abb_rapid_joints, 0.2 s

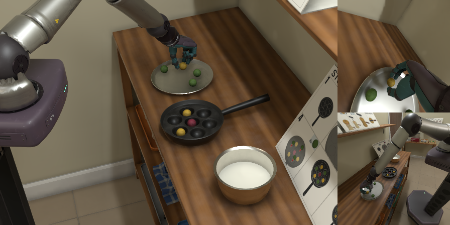R joints -65 78 -7 62 -5 4 17, 394 599 32, 0 0 -100, 60 80 0, 29, tips 15 24 124, 24 68 126, 6 68 126, -10 40 66, -22 39 60. Torso joints 821. Camera 619 -1037 1120, -14 77 -62, 99 12 -7
MoveAbsJ [-64.6,78.3,-7.0,61.6,-5.3,3.8,17.3], vmax, fine, tool0;
g_MoveTo 29.2;
Set_thumb [15.1,24.2,124.3];
Set_index [24.2,68.4,125.5];
Set_middle [6.2,68.5,125.6];
Set_ring [-9.6,39.9,65.9];
Set_little [-21.6,39.3,59.6];
Set_torso [820.5];

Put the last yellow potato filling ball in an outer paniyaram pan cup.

MoveAbsJ [-64.8,79.6,-7.3,60.7,-5.1,3.2,17.5], vmax, fine, tool0;
g_MoveTo 20.5;
Set_thumb [15.1,28.2,124.3];
Set_index [24.2,62.4,125.5];
Set_middle [6.2,62.4,125.6];
Set_ring [-9.6,39.8,65.8];
Set_little [-21.2,39.5,59.0];
